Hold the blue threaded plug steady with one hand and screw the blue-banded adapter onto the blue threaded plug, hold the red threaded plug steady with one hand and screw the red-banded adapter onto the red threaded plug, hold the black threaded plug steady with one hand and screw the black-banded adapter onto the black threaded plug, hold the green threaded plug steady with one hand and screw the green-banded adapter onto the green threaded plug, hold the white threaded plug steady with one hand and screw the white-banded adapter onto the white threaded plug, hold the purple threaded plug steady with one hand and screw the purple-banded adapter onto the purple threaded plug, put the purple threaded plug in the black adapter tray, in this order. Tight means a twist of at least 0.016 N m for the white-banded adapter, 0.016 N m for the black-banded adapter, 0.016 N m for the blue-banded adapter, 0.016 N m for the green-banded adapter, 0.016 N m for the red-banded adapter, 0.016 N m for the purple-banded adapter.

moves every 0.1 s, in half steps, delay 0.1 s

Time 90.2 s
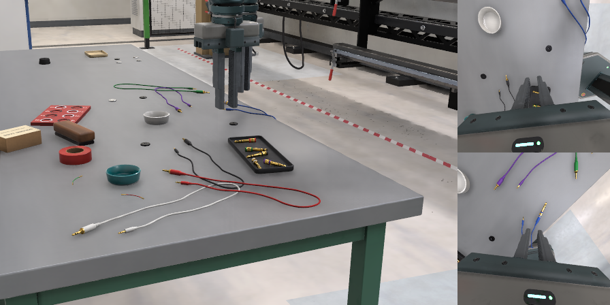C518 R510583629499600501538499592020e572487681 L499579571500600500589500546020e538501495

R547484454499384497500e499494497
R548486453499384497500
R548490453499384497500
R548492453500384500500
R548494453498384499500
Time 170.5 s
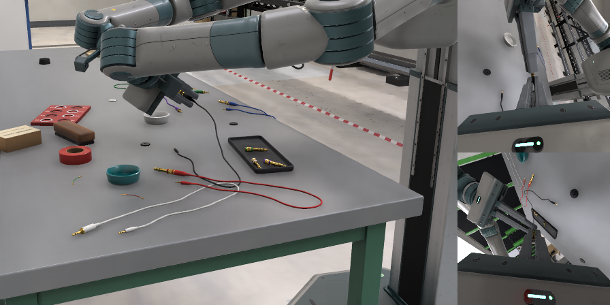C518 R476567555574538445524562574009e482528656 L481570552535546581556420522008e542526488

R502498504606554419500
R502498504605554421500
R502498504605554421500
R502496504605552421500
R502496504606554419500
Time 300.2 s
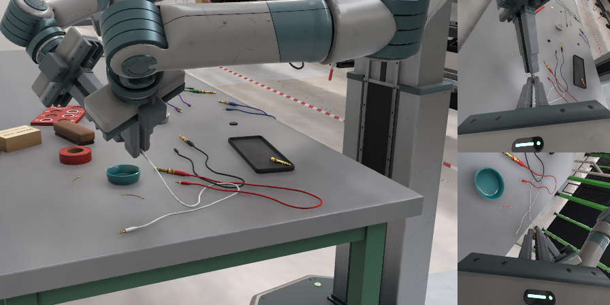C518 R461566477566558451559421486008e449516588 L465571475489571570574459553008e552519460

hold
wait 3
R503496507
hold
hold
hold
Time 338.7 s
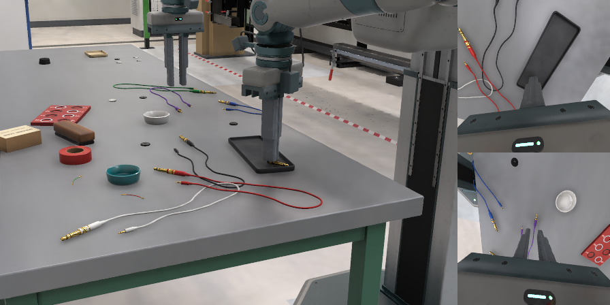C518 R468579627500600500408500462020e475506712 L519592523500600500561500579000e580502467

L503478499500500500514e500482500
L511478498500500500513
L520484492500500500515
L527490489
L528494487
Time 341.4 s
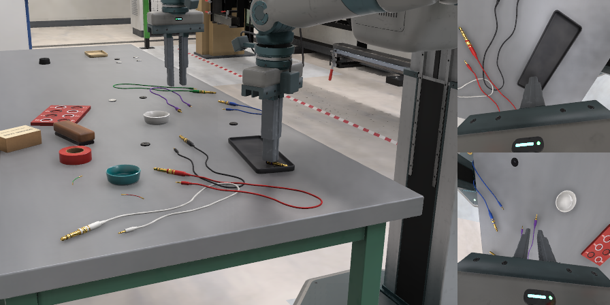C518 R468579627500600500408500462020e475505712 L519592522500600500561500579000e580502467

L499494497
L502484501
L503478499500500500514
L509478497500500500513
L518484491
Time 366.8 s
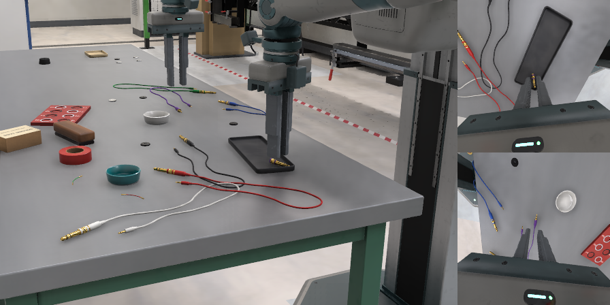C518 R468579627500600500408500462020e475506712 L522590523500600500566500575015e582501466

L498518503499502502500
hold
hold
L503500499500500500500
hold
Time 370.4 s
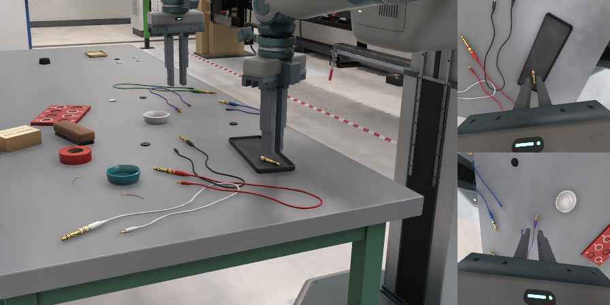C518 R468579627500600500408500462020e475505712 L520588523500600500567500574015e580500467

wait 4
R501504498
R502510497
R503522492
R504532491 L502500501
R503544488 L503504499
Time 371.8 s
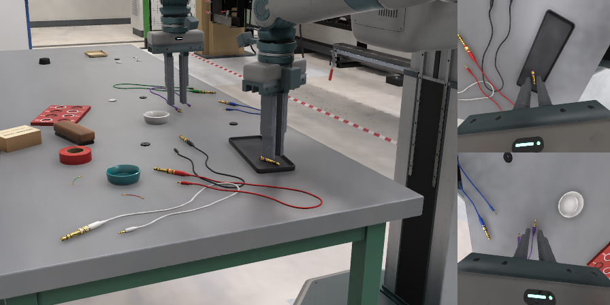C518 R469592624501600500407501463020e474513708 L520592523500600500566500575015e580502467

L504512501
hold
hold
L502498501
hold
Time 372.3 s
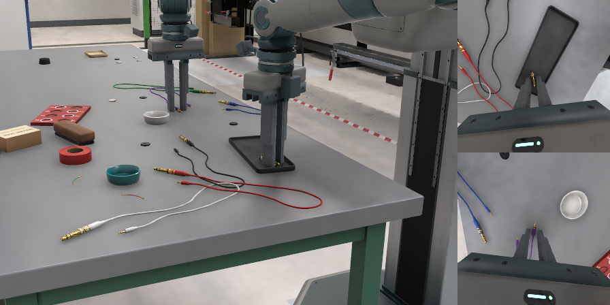C518 R468595624500600500407500463020e474514708 L521594523500600500566500575015e580503467

hold
hold
R502498501500500500480 L502498501502500501485
hold
hold
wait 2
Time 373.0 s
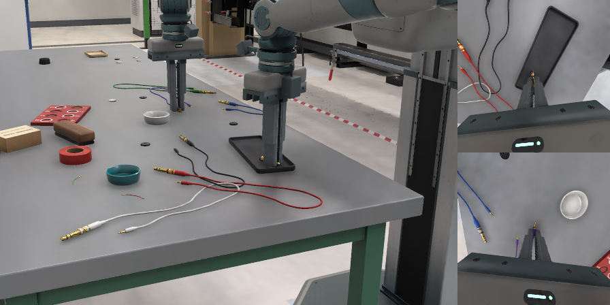C518 R468595624500600500407500463008e474514708 L521594523500600500566500575005e580503467

hold
R502496501 L502486501e493488503
R502492501 L499472504
R502486501 L488446518499502502500
R502480501497502498500 L474430536497504501500
R503472499494506491500 L451422563496514502500
R503468499488510482500 L431428586492526504500e401456559
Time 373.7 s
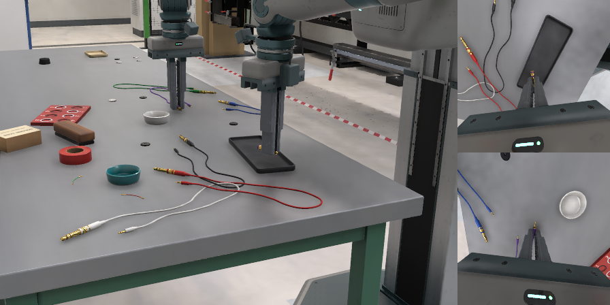C518 R469593624501600500407500463008e474513708 L519587526499600500567501574005e578499468

R503466499481516471500 L418442606487542508500e380458579
R503466499477520463500 L410452613483554511500e377458591
R503464499474522456500 L409458615481564511500
R507466497474524452500 L409462615478568512500
R506464494475524447500e514516526 L409462615476568511500
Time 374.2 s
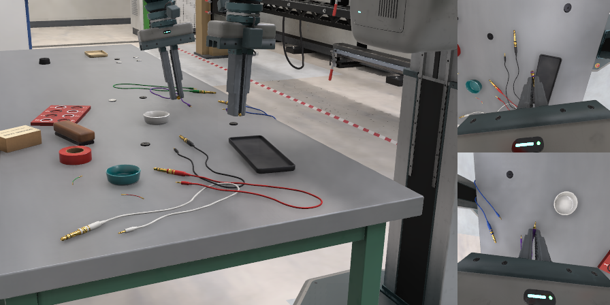C518 R469586624523596485405519473008e477514717 L500574548492599491588511546005e550488488

R507466493476524446500 L409464615475568510500
R504464493478524447500 L408464614473568508500
R506466494479522445500 L409466615472568506500
R507464493482520445500 L410464613471568505500
R510464492483518443500 L414466616469566503500
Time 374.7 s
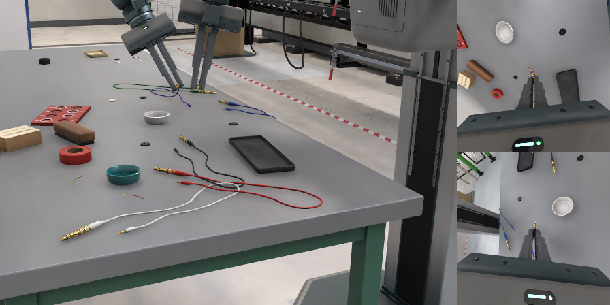C518 R470579623554576464416551484008e479519719 L480567572480596479598519496005e530482516

R509464489483518443500 L417468618470560502500e444474657
R508466491485516442500 L425474621470552502500e454482657
R508468491486514445500 L445484619477540502500
R507472493489510452500 L468496610484528502500
R507478493491506463500 L490504584
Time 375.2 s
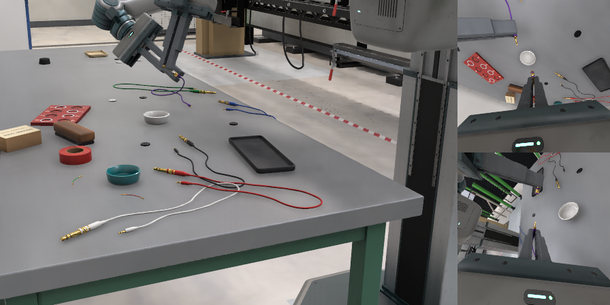C518 R471573622573548450439578485008e479526717 L464562595471591470589514457005e521478542

R506484494495504475500 L505508554497506501500
L511506527
R505494496
L505500503
R503498499500500500500
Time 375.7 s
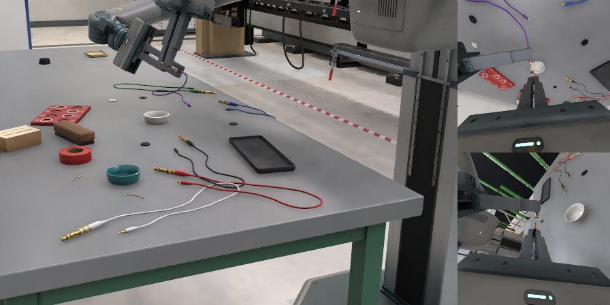C518 R471570621578532446454587484008e480530714 L463564607469590468586513451005e519480554

R503498499
hold
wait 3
L504496498
R504498498 L505496496
hold
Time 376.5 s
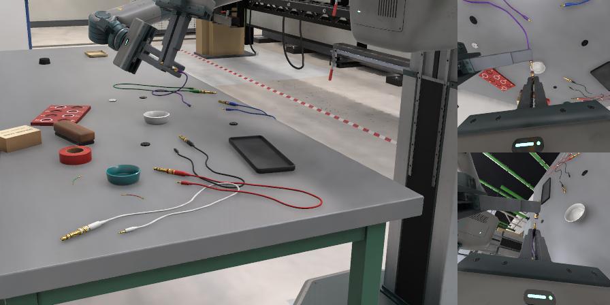C518 R471570621578532446454587484008e480530714 L463564607469590468586513451005e519480554

hold
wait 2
L505500503503500499500
L507504504
L509506508
L509506511503500499500
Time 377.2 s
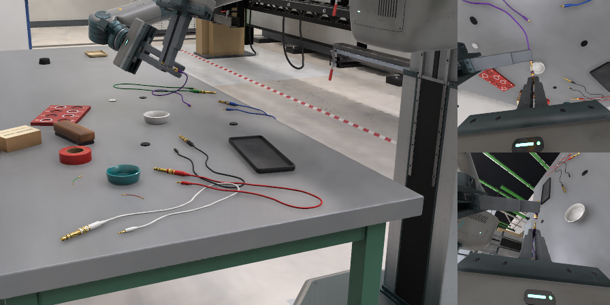C518 R471570621578532446454587484008e480530714 L464564607469590469586513451005e519480553

L512504515
L511504517
L512506515
L510506514
L509504511
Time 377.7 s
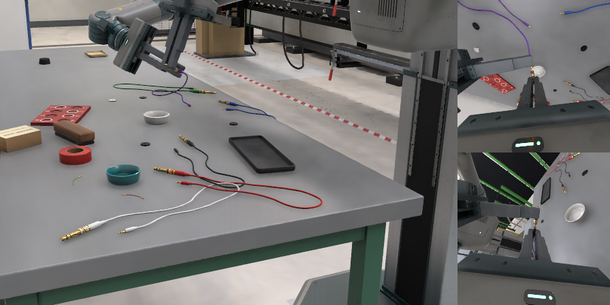C518 R471570621578532446454587484008e480530714 L465565610469590470586513451005e519481555

hold
hold
R504496498
hold
L503498502
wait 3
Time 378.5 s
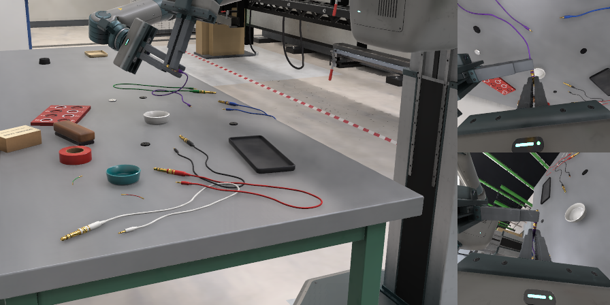C518 R471570621578532447454587484008e480530714 L466566611470590470586513451005e519482556

L504498501500500500517
hold
hold
hold
L503498499507502497500
L503498499518504491500
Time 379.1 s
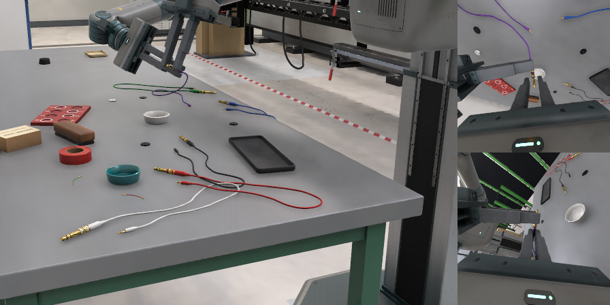C518 R472570621578532446454587484008e480530714 L466566612470590470586513451022e518482556

L503500499538506479500
L504502501558508467500
L507502504575510456500
L506502506586512449500
L506502509588508443500
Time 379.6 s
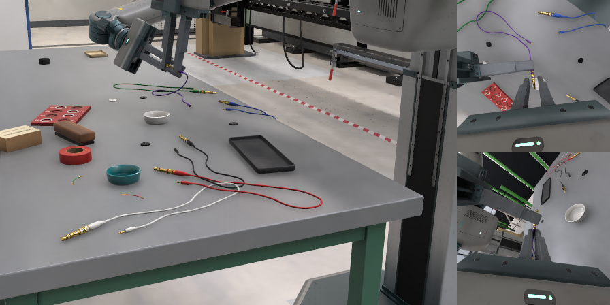C518 R472570621578532446454587484008e480530714 L467567612488599504586512451022e520489541

L506502509584500435500
L508502510575490427500
L508502510563480419500
L508502510550470413500
L509500508536458406500
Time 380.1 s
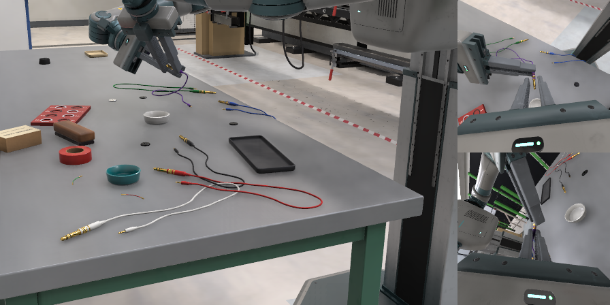C518 R471570621578532446454587484008e480530715 L467567614531576557591493459022e522514533

L510500507522446402500
L510500507505436398500
L508498503489434397500
L506498502471436395500
L504498501460440394500
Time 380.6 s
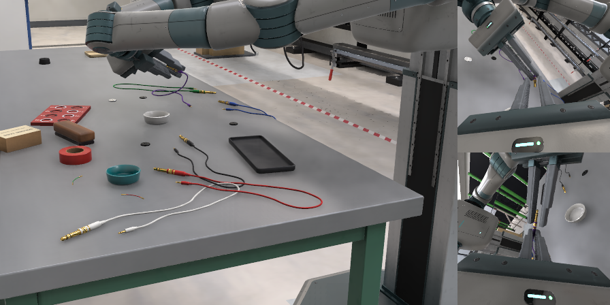C518 R472570621578532446454587484008e480530715 L468568615543539581569428498022e522529543

L506498502449444392500
L506498499446448393500
L506496499444450393500
L504498498450456402494
L504498498459464420500
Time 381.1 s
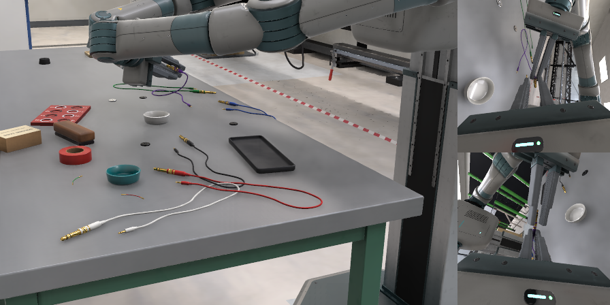C518 R472570621578532446454587484008e480530715 L468568616541537583500409540022e523529540

L506498499472476445500
L504496501485486471500
hold
hold
L506498499500500500500
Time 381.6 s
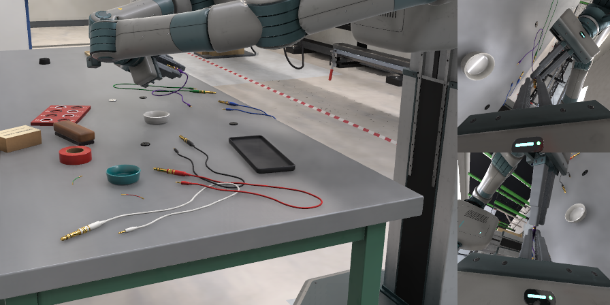C518 R471570621578532446454587484008e480530715 L468568616541537584466421551016e522528539

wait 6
L507494500500500500497
L509492501500500500492
hold
hold
hold
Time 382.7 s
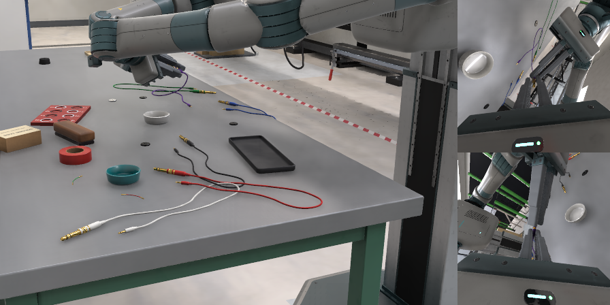C518 R472570621578532446454587484008e480530715 L468567616541537583466421551016e523528538

hold
hold
L504498498503502507500
L504498498520518539500
L504498498539534576500
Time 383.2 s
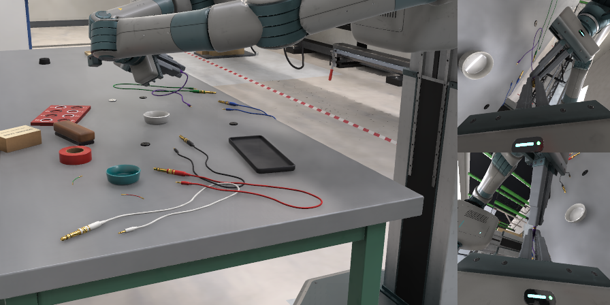C518 R471570621578532446454587484008e480530714 L468567616541537583471418550009e523528538

L504498501553546605500
L504498501558550615500
L506496499560552619500
L506498499560554619500
L506498499560554619500
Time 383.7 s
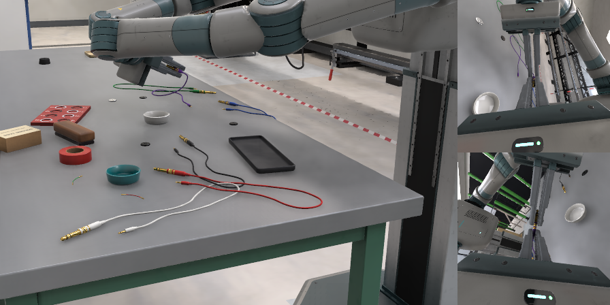C518 R471570621578532446454587484008e480530715 L468567616541537584547413515009e523531539

L503498499560554619500
L503498499560552619500
L506498499561554617500
L506498499560552619500
L506498499560554619500
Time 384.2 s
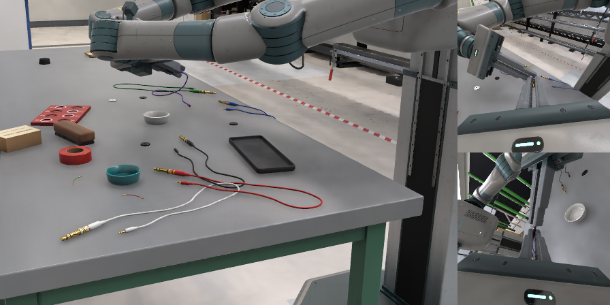C518 R471570621578532446454587484008e480530714 L468567616541537583591494458009e524535541

L503498499560552619500
L504498498560554619500e495498518
L503498499560552619500
L504498498557550612500
L506496499541536580500
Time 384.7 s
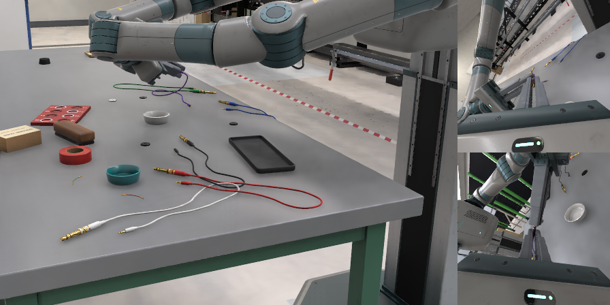C518 R471570621578532446454587484008e480530715 L468567616541536584537577448009e524536542

L506498499522520543500
hold
hold
hold
hold
L504498498479482462506
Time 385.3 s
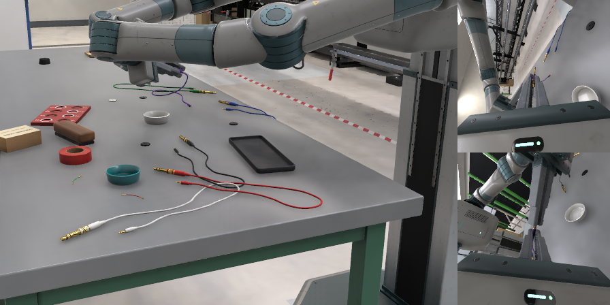C518 R471570621578532446454587484008e480530715 L468567616542536583517587454009e524537542

L504498498460466423500
L503496499444452393500
L504496501442448385500
L504496501440446384500
R503498499 L506496499440446381500
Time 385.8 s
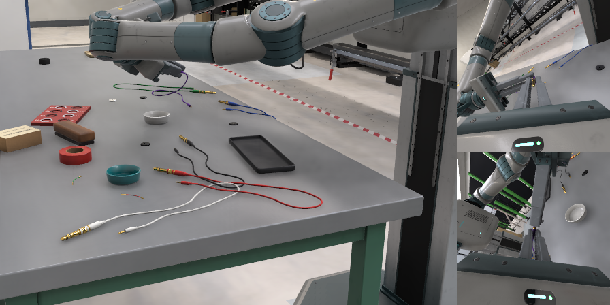C518 R471570621578532446454587484008e480530715 L468567616541537583571544445015e524535542

L506496499440446381500
L506498499440446381500
L503498499441446382500
L503496499441446382500
L504496498441448382500
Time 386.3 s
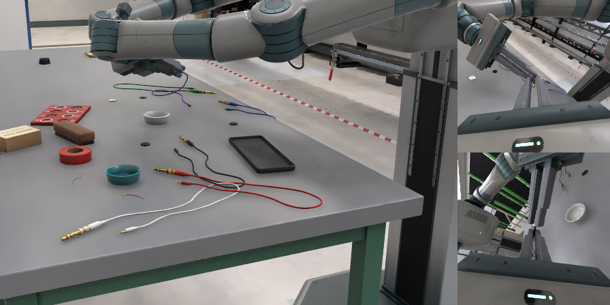C518 R471570621578532446454587484008e480530715 L468567616541537584581443485015e524533540

L504498498440448381500
L504498498440448381500
L504498501439446383500
L506498499439446383500
L506498499439446383500
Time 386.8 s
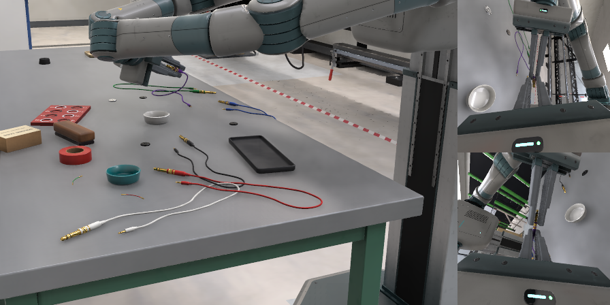C518 R471570621578532446454587484008e480530715 L468567616541537583514407534015e523530539

L504496498440448381500e491476513
L503496499441448382500
L504496501441448382500
L506498499439446383500
L507496497439446383500
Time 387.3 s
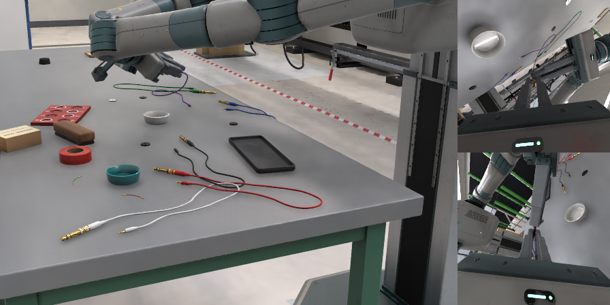C518 R471570621578532446454587484008e480531715 L468567616541537583429455555015e522526538

L504498498439446383500
L504496498441448382500
L504498501440448381500
L504498501440448381500
L506496499440446381500
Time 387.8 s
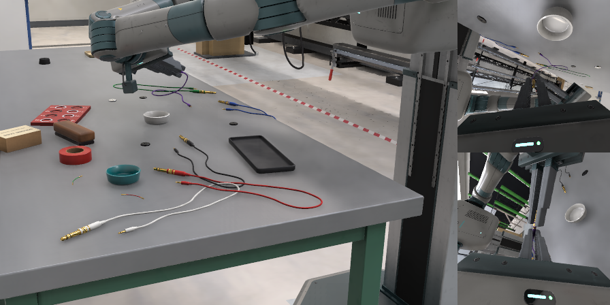C518 R471570621578532446454587484008e480531715 L468567616541537583415548521015e521522538

L506496499440446381500
L506498499444450389500
L504498498459464420500
hold
hold
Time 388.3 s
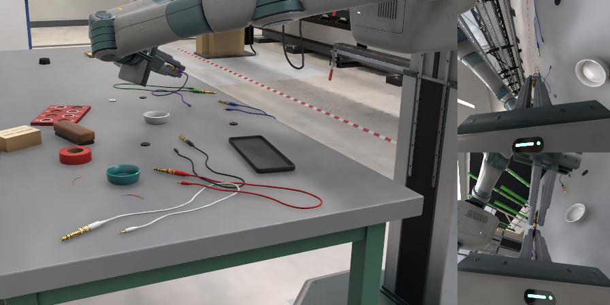C518 R471570621578532446454587484008e480531715 L468567616541537583476592471015e520518539

hold
hold
L504496501500500500494
hold
L504498501
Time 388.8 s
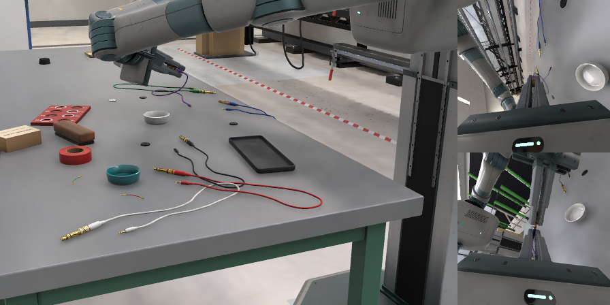C518 R471570621578532446454587484008e480531715 L468567616541537583477593470009e520518539

hold
L506498499503504507500
L506498499520518539500
L506498499539534576500
L504498501553546605500
L506498499558552615500e499520512
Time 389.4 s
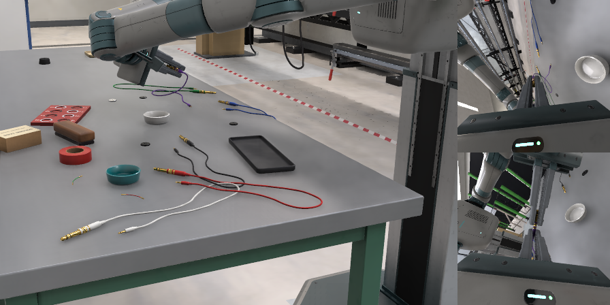C518 R471570621578532446454587484008e480531715 L468567616541537583458589481009e521519539

L506498499560552619500
L506498499560552619500
L504498501561552617500
L503498499560554619500
L504498501560554619500
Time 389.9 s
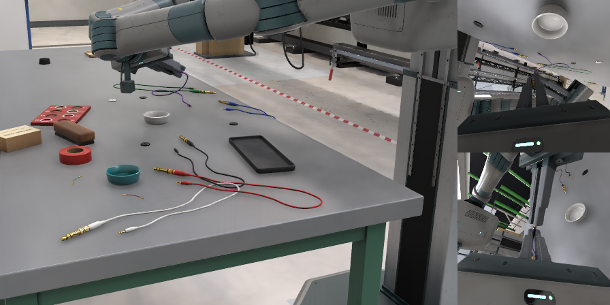C518 R472570621578532446454587484008e480530714 L468567616541537583409523534009e522523538

L504498501560552619500
L506498499560552619500
L506498499561552617500
L506498499560554619500
L504498501560554619500
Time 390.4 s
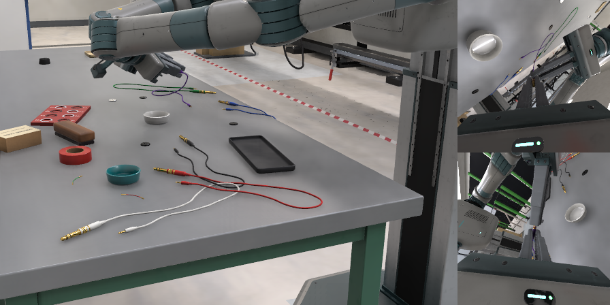C518 R472570621578532446454587484008e480530714 L468567616541537583448434555009e523527538

L504498501560554619500
L504498501561552617500
L506498499561552617500
L506498499560552619500
L506498499560554619500e499506516
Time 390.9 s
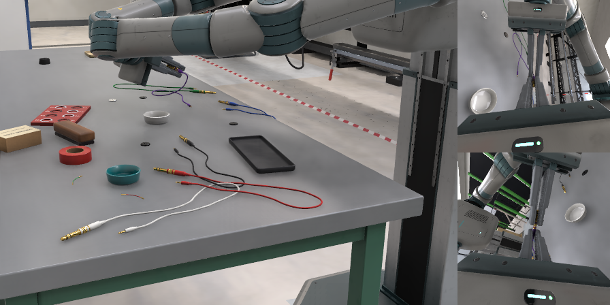C518 R472570621578532446454587484008e480530714 L468567616541537584547413515009e524532539

L503498499560554619500
L504498501560554619500
L504498501560552619500
L506498499560552619500
L506498499560554619500
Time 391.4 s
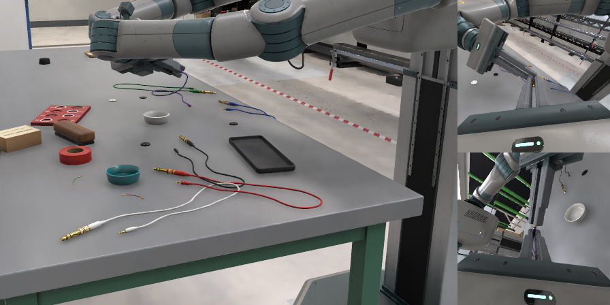C518 R471570621578532446454587484008e480530714 L468567616541537584591485462009e524534540

L506498499560554619500
L504498501560554619500
L504498501560554619500
L506498499557550612500
L504498498541536580500
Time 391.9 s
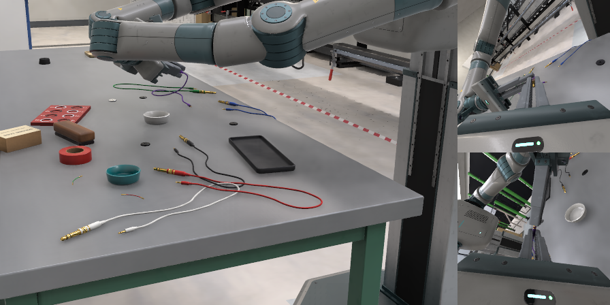C518 R471570621578532446454587484008e480530714 L468567616541537583553565445009e524536542

L506498499522518543500
hold
hold
hold
hold
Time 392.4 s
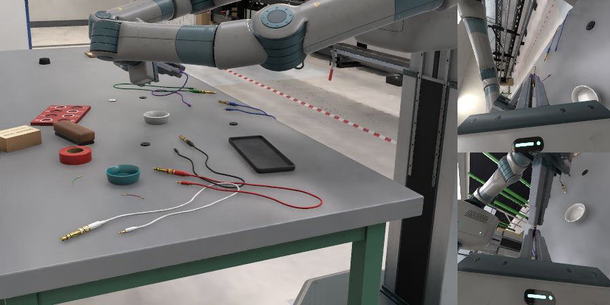C518 R471570621578532446454587484008e480530715 L468567616541537584517587454009e525537542

L503498499480484461505
L503498499461466424500
L503498499446452393500
L506496499440448384500
L506496499440448381500
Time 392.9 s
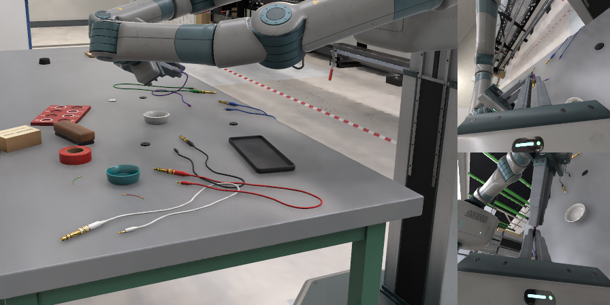C518 R471570621578532446454587484008e480530715 L468567616541537584558560445014e524536542

L506496499440448381500
L503496499439446383500
L506498499439446383500
L506496499439446383500
L506498499441446382500e493480500
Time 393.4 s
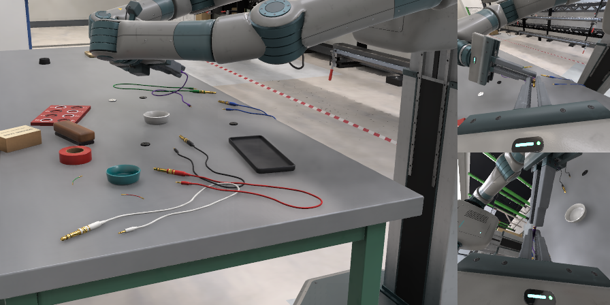C518 R471570621578532446454587484008e480530715 L468567616541537583590468470014e524534540

L503496499441446382500
L504498498441446382500
L504498498440446381500
L504498498440448381500
L504498498440448381500
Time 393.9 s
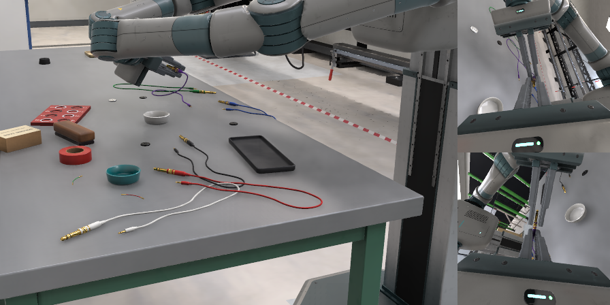C518 R471570621578532446454587484008e480530715 L468567616541537584532409525014e523530539

L504496501439448383500
L506496499439446383500
L506496499439446383500
L504498498440446384500
L504498498441448382500
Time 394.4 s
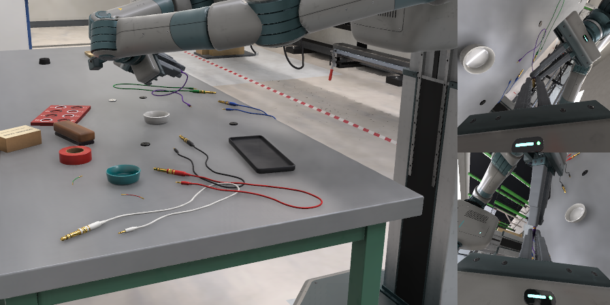C518 R471570621578532446454587484008e480530715 L468567616541537583450433554014e522527538

L504498501441448382500
L504498501440448381500
L506498499439448383500
L504496498439446383500
L506496499439446383500
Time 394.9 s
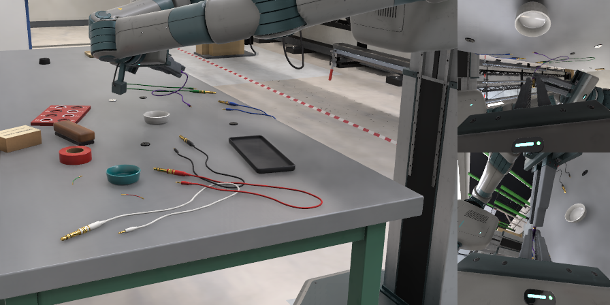C518 R471570621578532446454587484008e480530715 L468567616541537583410530531014e521522539

L506496499440446381500
L506496499440448381500
L504498501444450389500
L504498501459464420500
L506498499478480457500
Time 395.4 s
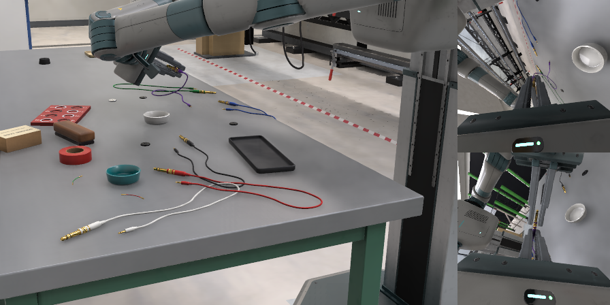C518 R471570621578532446454587484008e480530715 L468567616541537583457589482014e521519539

hold
hold
hold
L503498499502500501495
hold
